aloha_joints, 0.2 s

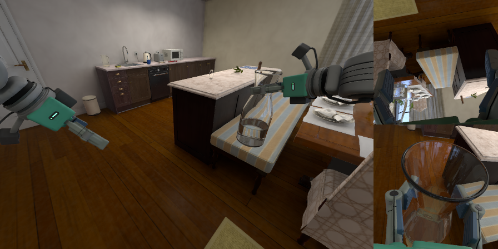R joints 147 55 42 120 53 20 69, 574 -229 283, 81 47 -34, 50 -86 0, 54. L joints 169 40 20 128 -49 -32 4, 436 254 195, 41 -34 -85, 64 77 0, 116. Torso joints 299. Base. Head 0 30. Camera 126 9 409, 87 0 -50, 0 -100 1
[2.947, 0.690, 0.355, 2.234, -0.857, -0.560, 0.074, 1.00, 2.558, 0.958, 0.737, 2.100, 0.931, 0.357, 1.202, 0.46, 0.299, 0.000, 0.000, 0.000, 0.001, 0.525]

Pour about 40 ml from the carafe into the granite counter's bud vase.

[2.948, 0.689, 0.354, 2.236, -0.857, -0.559, 0.075, 1.00, 2.564, 0.959, 0.734, 2.102, 0.937, 0.357, 1.199, 0.38, 0.299, 0.000, 0.000, -0.001, 0.001, 0.525]
